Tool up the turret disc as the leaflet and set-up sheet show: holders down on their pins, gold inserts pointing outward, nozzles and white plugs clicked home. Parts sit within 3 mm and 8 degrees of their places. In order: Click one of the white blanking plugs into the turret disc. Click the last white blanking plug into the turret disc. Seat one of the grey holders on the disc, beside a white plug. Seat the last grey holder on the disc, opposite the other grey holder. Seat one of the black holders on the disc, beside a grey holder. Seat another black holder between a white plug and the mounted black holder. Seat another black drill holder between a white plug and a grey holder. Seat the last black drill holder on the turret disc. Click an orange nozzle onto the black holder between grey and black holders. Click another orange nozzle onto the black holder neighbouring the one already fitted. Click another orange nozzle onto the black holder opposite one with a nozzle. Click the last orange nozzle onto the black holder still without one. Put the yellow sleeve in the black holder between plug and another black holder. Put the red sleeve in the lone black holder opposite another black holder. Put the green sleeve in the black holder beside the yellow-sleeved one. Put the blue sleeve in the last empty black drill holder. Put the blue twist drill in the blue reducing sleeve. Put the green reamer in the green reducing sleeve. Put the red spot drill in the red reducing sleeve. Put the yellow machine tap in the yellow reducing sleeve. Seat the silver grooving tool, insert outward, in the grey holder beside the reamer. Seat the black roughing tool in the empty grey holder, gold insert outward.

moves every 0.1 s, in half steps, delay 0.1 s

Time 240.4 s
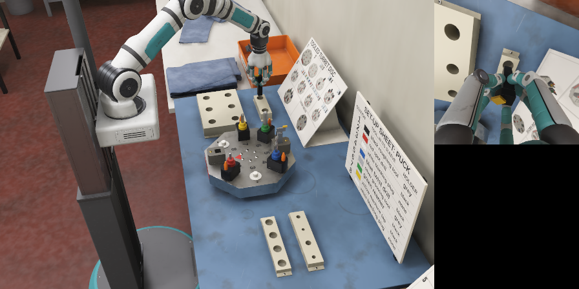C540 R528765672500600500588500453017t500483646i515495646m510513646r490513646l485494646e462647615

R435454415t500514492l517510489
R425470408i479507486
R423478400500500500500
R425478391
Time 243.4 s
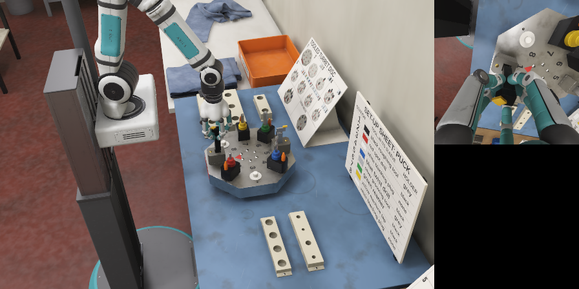C540 R483749560500600500589500454017t500483645i515495646m510513646r491513646l485495645e420607564

R494500501499506494500t501513493l514510491
R494500501
R496502499
R498506499
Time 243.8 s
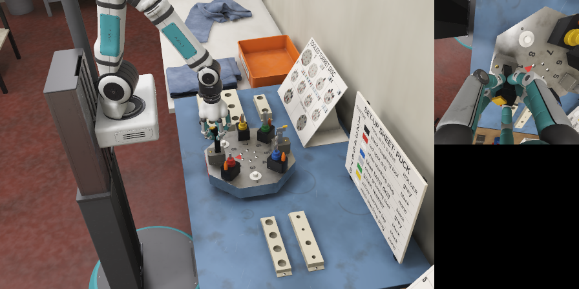C540 R483750560502600499588498452017t500483645i515495646m510513646r491513646l485495646e419606565

R498508499
R498508499t501513493i479509486r515482484l513511491
R500508497
R498508499t501512493r515482485
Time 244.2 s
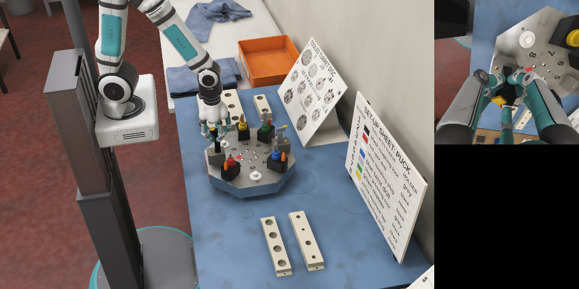C540 R482752560502600499588498452017t500483646i515495646m510513646r491513646l485495646e422607564

R500508500t501512493
R498508499t501512493l513510491
R498508499t501512493m486480484
R498508499t501512493
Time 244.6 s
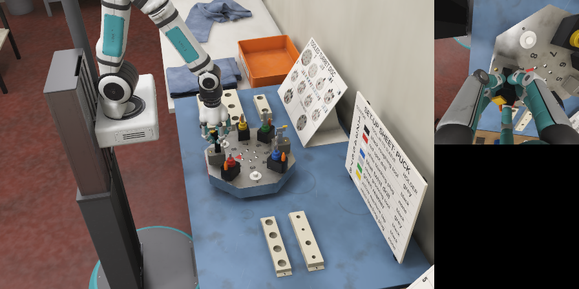C540 R482754560502600499588498452017t500483646i515495646m510513646r491514646l485495646e425607564

R498508499t501512493
R498508499t501512493
R498508499t501512493
R498508499t501512493
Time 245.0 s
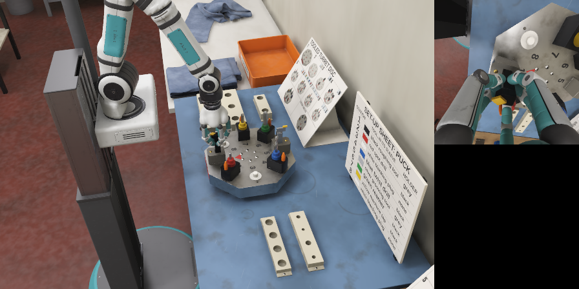C540 R482757560502600499588498452017t500483646i515495646m510513646r491514646l485495646e427608564

R498508499t501512493
R498508499t501512493i479510485
R500508500t501512493
R498508499t501512493r515482484
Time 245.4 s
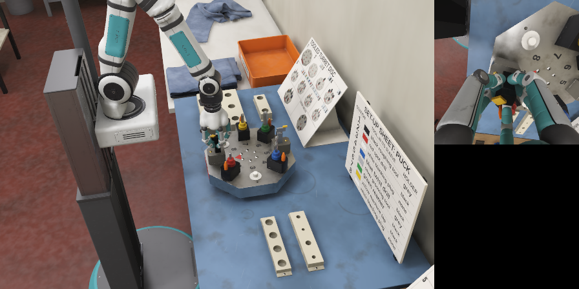C540 R482759560502600499588498452017t500483646i515496646m510513646r491514646l485495646e430609564

R498508499t502512493r515482485l512510492
R498504499t502512493
Rt502512493
Rt502512493
Rt502512493m485480484
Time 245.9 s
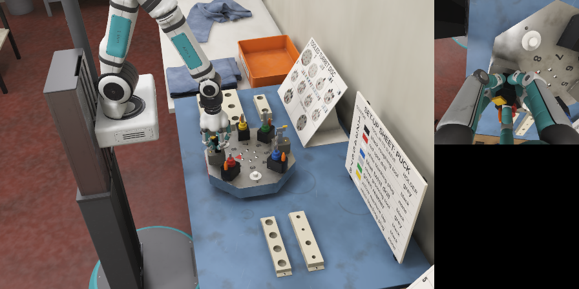C540 R482761560502600499588498452020t500482646i516495647m511515647r490515647l484494646e432609564

R498502499t501509495i484508489m489485488r512486489l509507494
Rt500503499i494503497m496494497r504495497l503503499
Rt500499500i501500500m501500500r500501500l499500500
R498500499
Rt500499500m500500499r500500499
R500498500t500499500i500500499m500500499r500500499l499500500
R500494500t500497500i503499500m501502500r499502500l497499500
R498478499t500492500i509497500m504506500r495506500l492498500
R498456499t500489500i512496500m506509500r492510500l487497500
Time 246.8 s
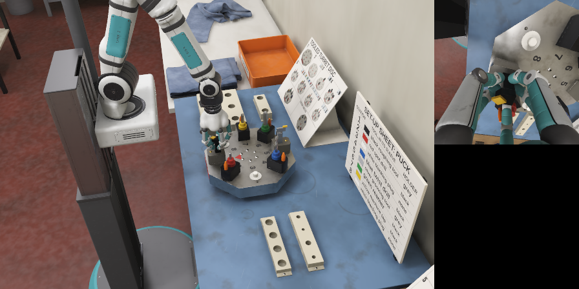C540 R483759560502600499588498452026t500478646i519494646m513517646r488517646l481493646e429609564

R498426499t500489500i511496500m506509500l489497500
R498404499t500494500
R497396498
R498400499
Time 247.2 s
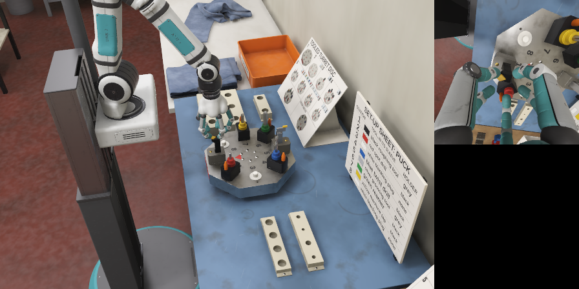C540 R482740560503600499588497452047t500468646i530490646m518525646r481526646l470491646e409605565

R500422497
R501448498
R501474498
hold
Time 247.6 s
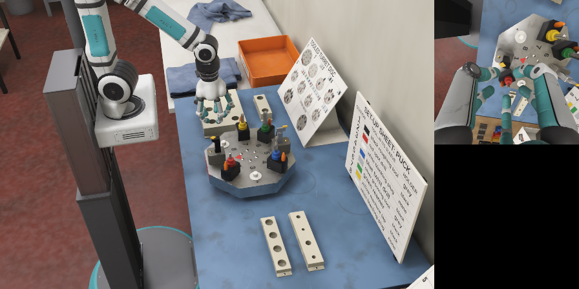C540 R482728560503600500588498452048t500468646i530490646m519526647r481526646l470491646e399606566

hold
hold
hold
hold
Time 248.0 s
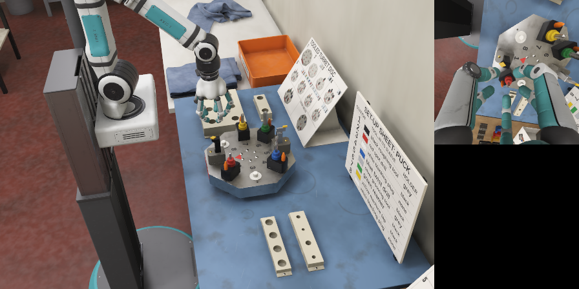C540 R482728560502600500588498452048t500468646i530490646m519526647r481526646l470491646e399606566

hold
hold
hold
hold
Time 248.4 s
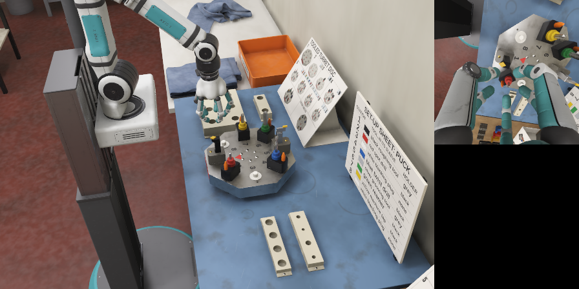C540 R482728560502600500588498452048t500468646i530490646m519526647r481526646l470491646e399606566

hold
hold
hold
hold
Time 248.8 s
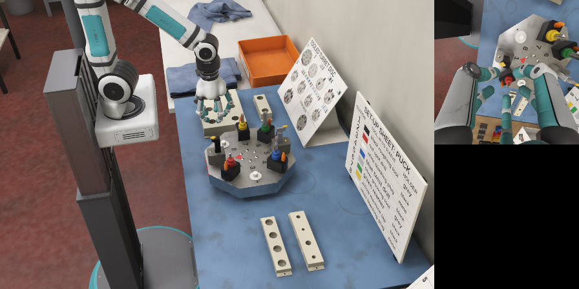C540 R482728560502600500588498452048t500468646i530490646m519526647r481526646l470491646e399606566

done
